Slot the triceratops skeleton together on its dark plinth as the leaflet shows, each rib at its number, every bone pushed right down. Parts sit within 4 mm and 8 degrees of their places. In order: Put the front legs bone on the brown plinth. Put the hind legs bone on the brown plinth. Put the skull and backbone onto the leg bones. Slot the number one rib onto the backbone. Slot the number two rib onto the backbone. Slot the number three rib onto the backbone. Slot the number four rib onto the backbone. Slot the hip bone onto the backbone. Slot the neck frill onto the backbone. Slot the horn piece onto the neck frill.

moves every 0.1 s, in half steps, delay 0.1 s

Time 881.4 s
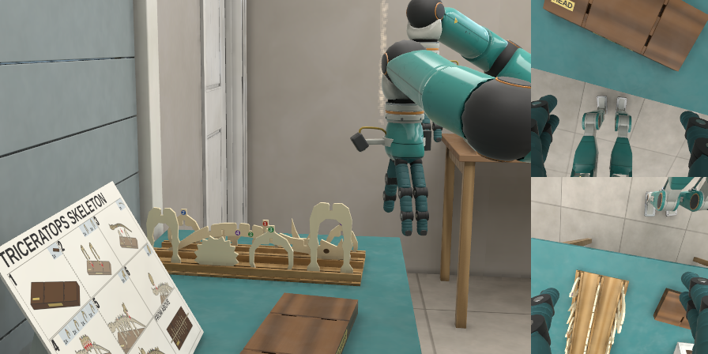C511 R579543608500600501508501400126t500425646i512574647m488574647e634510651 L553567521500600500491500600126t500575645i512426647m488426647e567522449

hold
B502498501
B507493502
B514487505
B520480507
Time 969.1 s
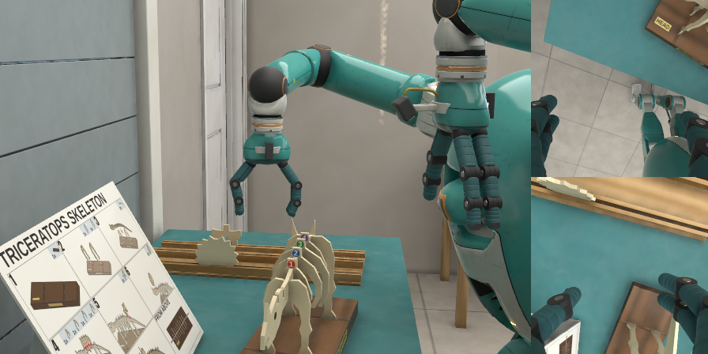C511 R498579589498600501600502510082t500450646i512549647m488549647e533513655 L558548460501600501482500598126t500575645i512426647m488426647e608509409

R468520599499506498500
R468520600500506500500
R470518600500506500500
R469518598499506498500e536498527
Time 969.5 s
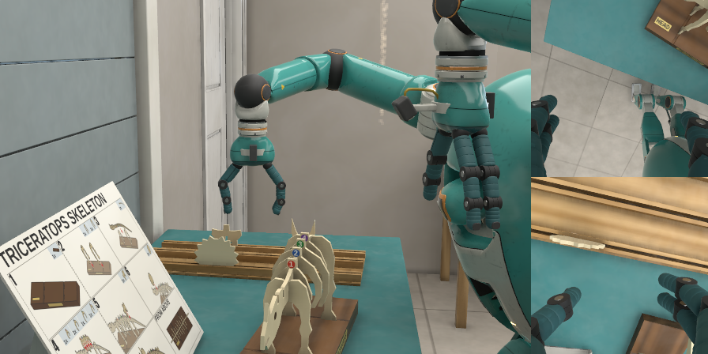C511 R491583611499600501600501505083t500450646i512549647m488549647e543515664 L558548460501600500482500598126t500575645i512426647m488426647e608509409

R469520598499506498500
R470520600502506499500
R470520600502506499500
R468518599500506500500
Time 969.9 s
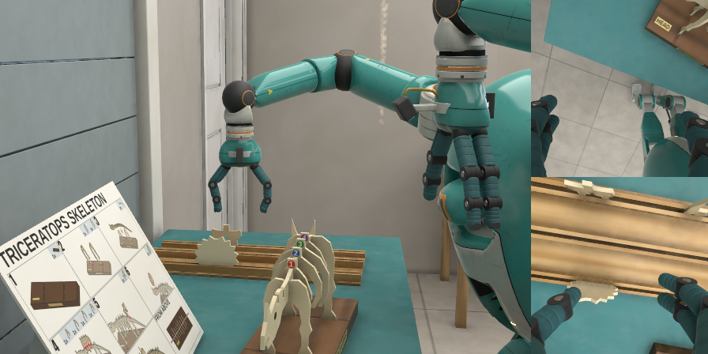C511 R485587633501600500600499501083t500450646i512549647m488549647e548516669 L558548460501600500482500598126t500575645i512426647m488426647e608509409

R469518598500506500500
R470522600502506499500
R472528593501506497500
R476534580500506500500
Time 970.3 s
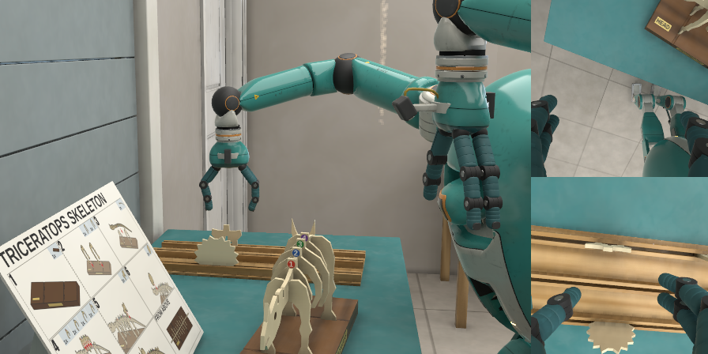C511 R478592654503600500600497496083t500450646i512549647m488549647e548519669 L558548460500600500482500598126t500575645i512426647m488426647e608509409

R485538549
R495538519
R499526503
hold
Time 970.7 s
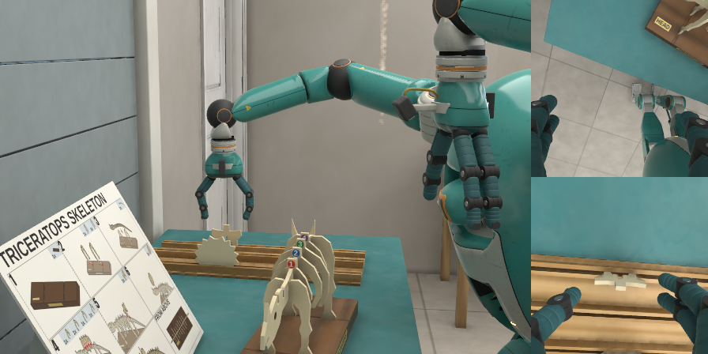C511 R476600661502600500600498495083t500450646i512549647m488549647e547521669 L558548460501600500482500598126t500575645i512426647m488426647e608509409

hold
hold
R500516500e494498496
R502532499499500498500
R501538497
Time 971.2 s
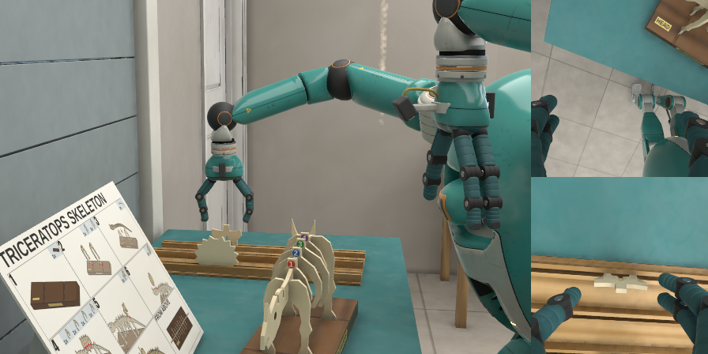C511 R476602661502600500600498495083t500450646i512549647m488549647e546522668 L558548460501600500482500598126t500575645i512426647m488426647e608509409

R500536500
R500522500
R500506500
hold
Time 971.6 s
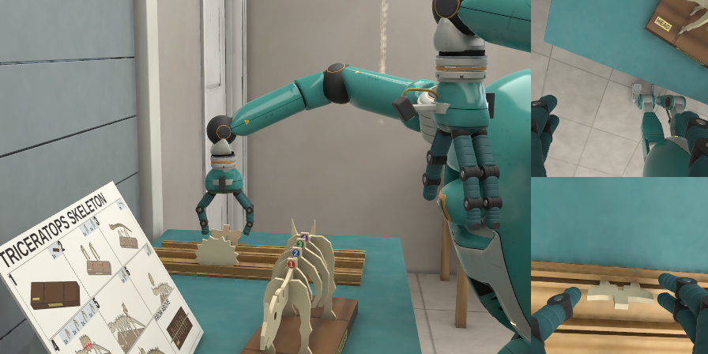C511 R476608661503600499600497495083t500450646i512549647m488549647e544523668 L558548460501600500482500598126t500575645i512426647m488426647e608509409

hold
Rt500510500m500487500
hold
hold
Rt500505500m500493500
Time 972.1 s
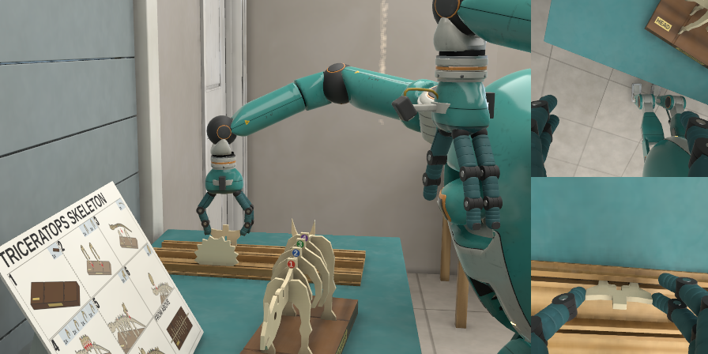C511 R477608661503600499600497495072t500456646i512549647m488541647e544523668 L558548460501600500482500598126t500575645i512426647m488426647e608509409

Rt500509499m500489499
Rt500512498m500485498
Rt500515497m500483497
Rt500517497m500483498
Rt500518497
Rm500483498
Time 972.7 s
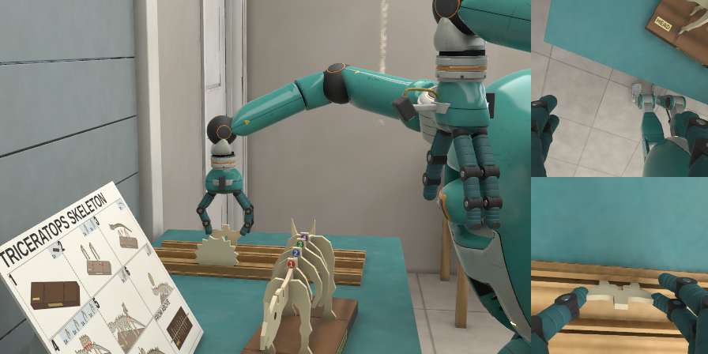C511 R477608661503600499600497495069t500459645i512549647m488542647e544523668 L558548460501600500482500598126t500575645i512426647m488426647e608509409

hold
hold
R500480500
R501456497
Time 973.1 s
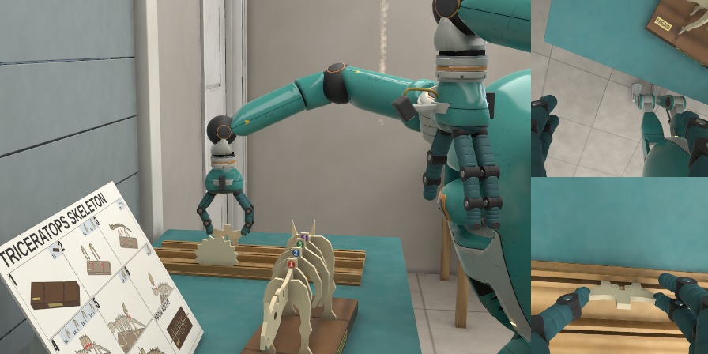C511 R477608661503600499600497495068t500461645i512549647m488543647e545523668 L558548460501600500482500598126t500575645i512426647m488426647e608509409

R507442480
R516442457
R525452432500502500500
R534464412
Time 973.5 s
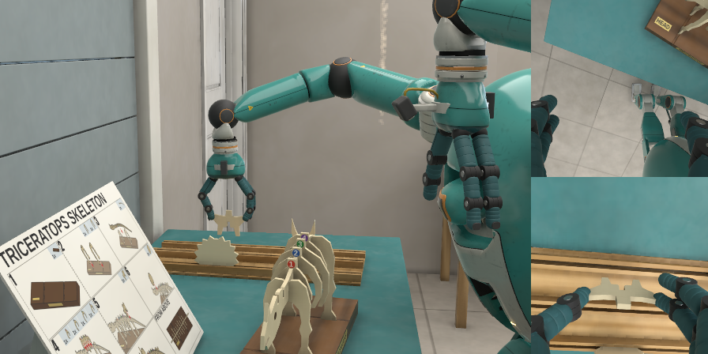C511 R479596654503600500600497494068t500461645i512549647m488544647e549518669 L558548460501600500482500598126t500575645i512426647m488426647e608509409

R538470404
R536472400
R538472399499502498500
R538470399e487486488
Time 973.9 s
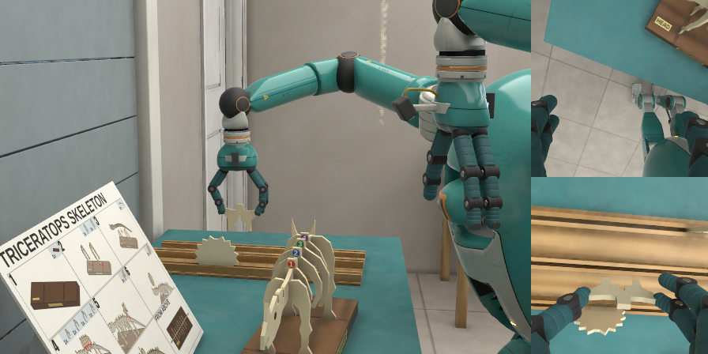C511 R487589633502600500600498493068t500461645i512549647m488544647e549516669 L558548460501600500482500598126t500575645i512426647m488426647e608509409

R539472401499502498500
R539472401
R539472401497502499500
R537470402
